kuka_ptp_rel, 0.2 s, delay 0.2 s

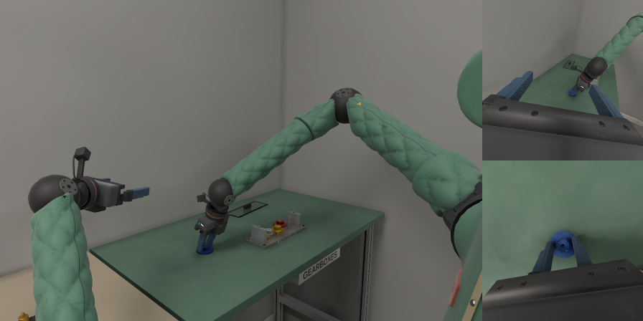R joints -52 136 34 109 84 -48 -108, 817 -332 22, 37 -7 -93, -18 -98 0, 36. L joints 57 13 -25 90 93 -69 138, 880 -59 284, 10 -98 -16, -99 -8 -12, 110. Torso joints 564. Base. Camera 272 560 502, 41 -89 -18, -91 -42 -1

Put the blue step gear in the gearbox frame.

R: GRIP(0.3)
